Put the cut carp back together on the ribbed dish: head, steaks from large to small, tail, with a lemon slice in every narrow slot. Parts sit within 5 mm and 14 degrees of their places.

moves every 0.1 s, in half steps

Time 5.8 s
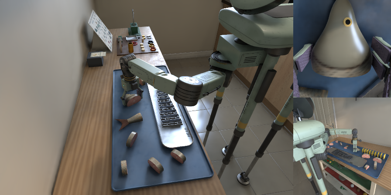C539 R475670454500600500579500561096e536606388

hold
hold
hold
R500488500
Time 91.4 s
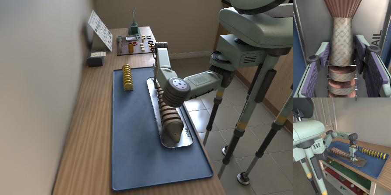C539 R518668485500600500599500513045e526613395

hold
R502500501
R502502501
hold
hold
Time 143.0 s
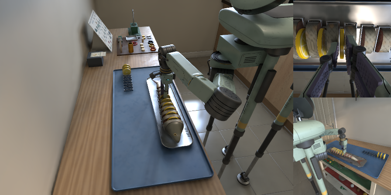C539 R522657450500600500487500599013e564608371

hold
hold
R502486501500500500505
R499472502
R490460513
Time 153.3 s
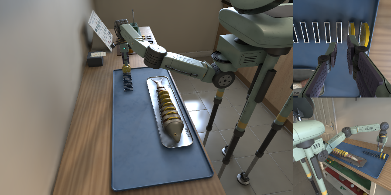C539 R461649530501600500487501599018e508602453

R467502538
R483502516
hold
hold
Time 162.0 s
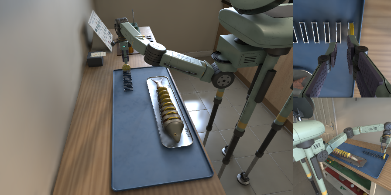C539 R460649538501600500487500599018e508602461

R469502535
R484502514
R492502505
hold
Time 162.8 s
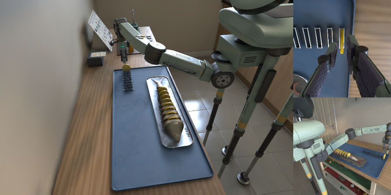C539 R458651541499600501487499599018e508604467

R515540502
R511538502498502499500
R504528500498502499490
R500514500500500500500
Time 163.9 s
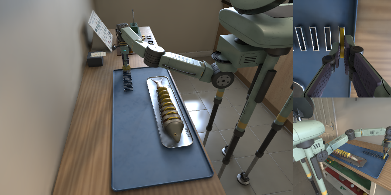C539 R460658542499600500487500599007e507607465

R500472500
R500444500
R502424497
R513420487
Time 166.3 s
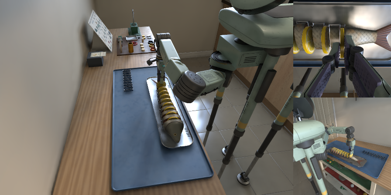C539 R519652476500600500487500599007e537602388

hold
hold
hold
R500502500
R500504500
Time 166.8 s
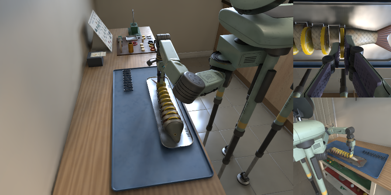C539 R519654477500600500487500599007e537603388

R500506500
R500508500
R500510500
R500512500
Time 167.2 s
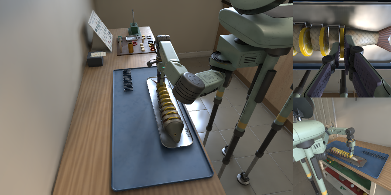C539 R519655477500600500487500599007e536603388

R500512500
R500510500
R500508500
hold
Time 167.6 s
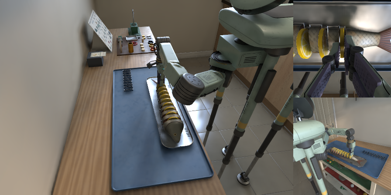C539 R519657477500600500487500599007e536604388

hold
hold
R500500500500500500506
hold
hold
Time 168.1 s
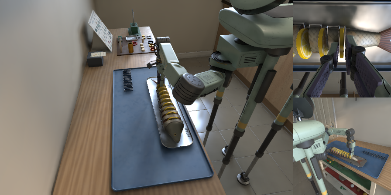C539 R519657477500600500487500599013e536604388

hold
hold
hold
R500486500
R500468500
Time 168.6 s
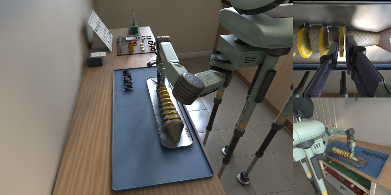C539 R519656477500600500487500599013e536604388

R494436499
R487412499
R474402496
R467406496500500500537
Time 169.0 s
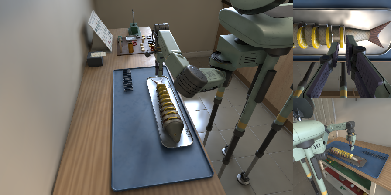C539 R515638476499600500487499599013e538597390

R469430497e494478517
R478454498
R489480498
R498496499498500499500
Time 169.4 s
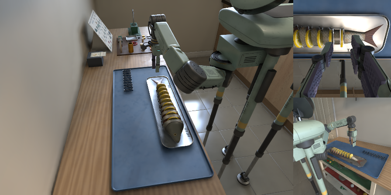C539 R511630476500600500487500599032e537594392

R500500500
hold
hold
hold
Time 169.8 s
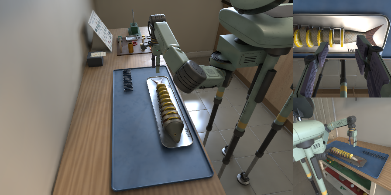C539 R511630476500600500487500599050e537593393

hold
hold
hold
hold
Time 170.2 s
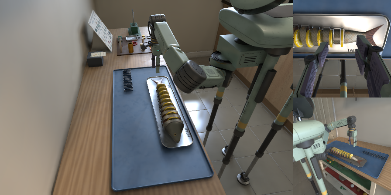C539 R511630476500600500487500599050e537593393

hold
hold
hold
hold
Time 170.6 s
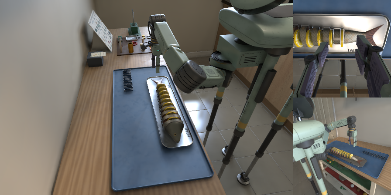C539 R511630476500600500487500599050e537593393

done
